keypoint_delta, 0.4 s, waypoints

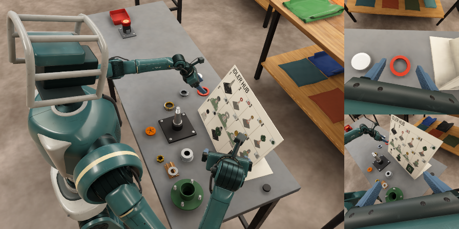R 178 774 482, 15 70 70, 98 0 -21, 110. L 170 1060 1085, 60 79 7, 12 0 -99, 79. Base. Camera 1108, 1 77 64, 100 -1 0

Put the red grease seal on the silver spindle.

R500500500 L511533502 B500500500
